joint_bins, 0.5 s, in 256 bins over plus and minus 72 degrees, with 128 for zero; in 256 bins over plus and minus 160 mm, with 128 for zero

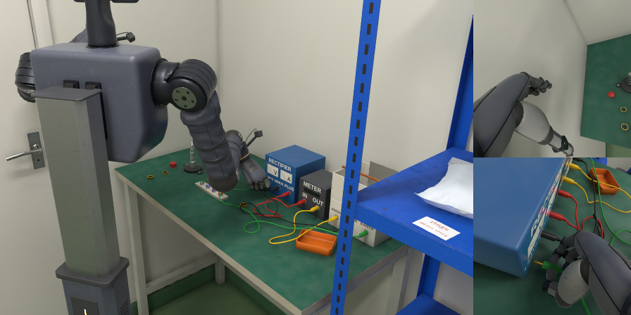R joints 20 7 -15 76 -20 -104 144, 524 -300 27, 38 -8 -92, -60 -78 -17, 1, tips 18 34 106, 19 56 108, 6 45 62, -10 43 56, -22 42 51. L joints 60 45 -34 111 50 -101 40, 561 252 403, 0 0 -100, -100 0 0, 96, tips 15 12 123, 21 -106 124, 4 -106 125, -13 -107 122, -28 -104 102. Torso joints 872. Base. Camera -917 -641 785, 88 27 -39, 29 -96 0

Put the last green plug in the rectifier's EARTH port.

130 128 128 125 128 129 128 0 128 128 128 128 128 128 128 128 128 128 128 128 128 128 128 128 128 128 128 128 128 128 255 128 128 128 128 128 128 128 128 128 128 128 128 128 128 128 128 128 128 128
